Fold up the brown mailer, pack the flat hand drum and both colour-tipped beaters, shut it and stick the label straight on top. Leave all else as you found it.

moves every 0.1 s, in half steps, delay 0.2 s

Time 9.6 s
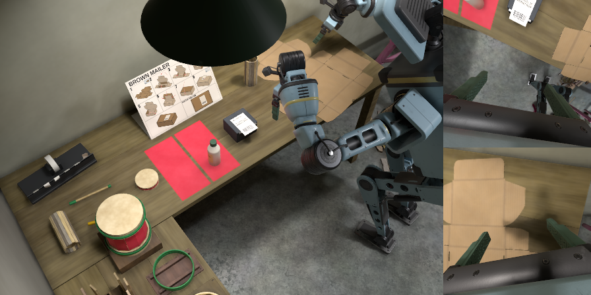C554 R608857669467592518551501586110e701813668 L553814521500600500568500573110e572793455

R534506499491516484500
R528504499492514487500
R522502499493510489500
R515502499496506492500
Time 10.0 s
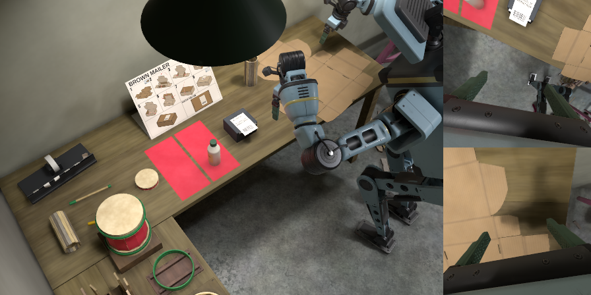C554 R617859669483598513564501576110e702812669 L553814520500600500568500573110e572793455

R507502498498504495500
R503500499
hold
hold
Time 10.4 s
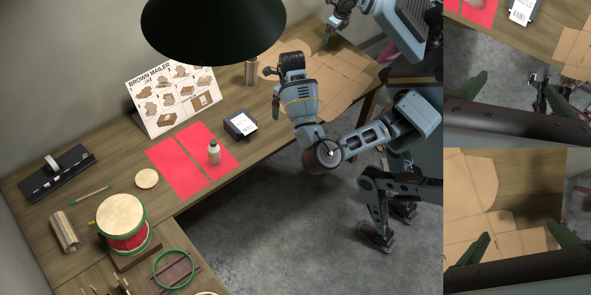C554 R621860669490599510569500572110e702812669 L553814520500600500568500573110e572793455

L500504506500500500460
L502522539502500501460
L504542575503500503460
L504552592503500503460
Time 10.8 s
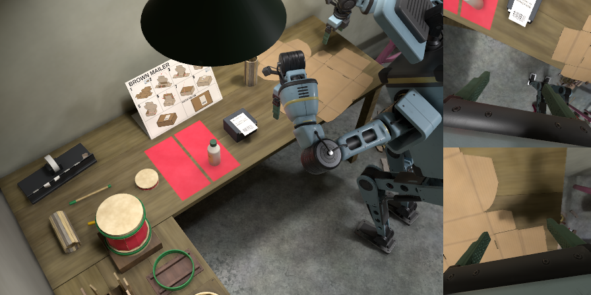C554 R621860669490599510569500572110e702812669 L553814522500600500568500573095e572793455

L504552592503500503460
R500500500 L504552592503500503460
L504552592505500504460e476498564
L504552592505500504470e479498567
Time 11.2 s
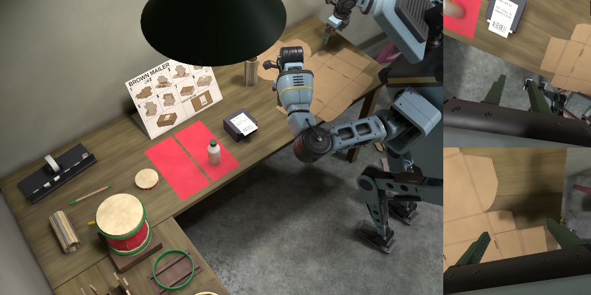C554 R621860669490599510569500572110e702812669 L554826542498600502568500573037e566793466

L504552592505500504500e478502571
L504552592503500503500
L504550594505500504500
L504552592505500504500
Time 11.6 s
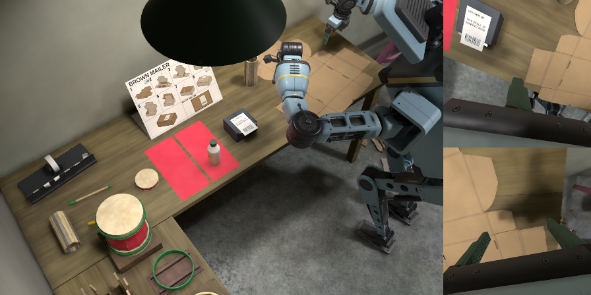C554 R621860669490599510569500572110e702812669 L555837562495600504568500573000e562793481

L505552590505500504500
L503552590502500505500
L502552592502500505500e504516586
L504550592505502504500e509516584
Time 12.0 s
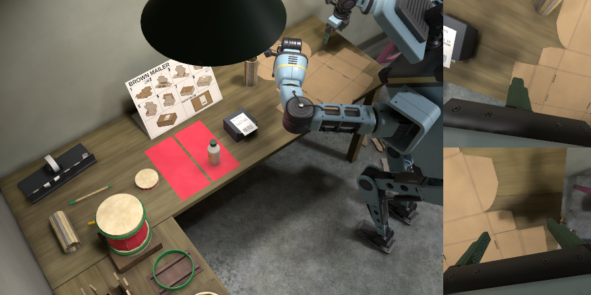C554 R621860669490599510569500572110e702812669 L556849582493599507568500573000e559797499

L504548586505500504500
L501528553
L499510516
hold
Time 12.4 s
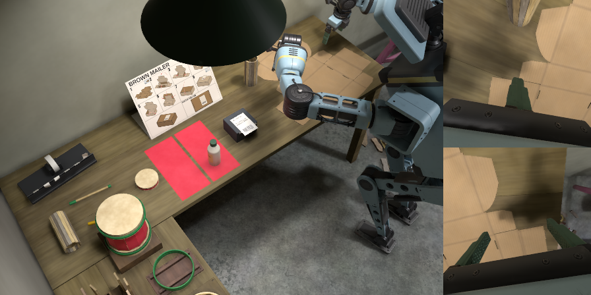C554 R621860669490599510569500572110e702812669 L557860601490599509569500573000e561801518

hold
hold
hold
R500512500500500500460 L497538497
R502524501500500500460 L496576492
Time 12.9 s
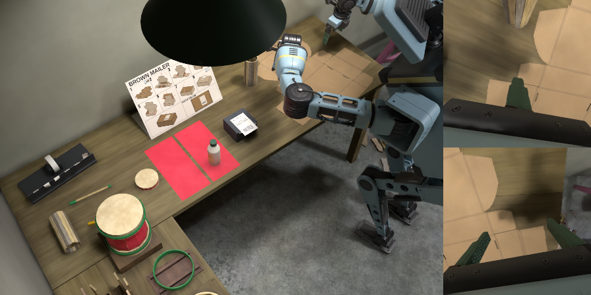C554 R621860669490599510569500572110e702812669 L557860602490599509569500573000e562802519

R501530503500500500460 L493592489
R500528500500500500460 L494584492e501534496
R500526500500500500460 L498562495
R500526500499498502460 L499540497
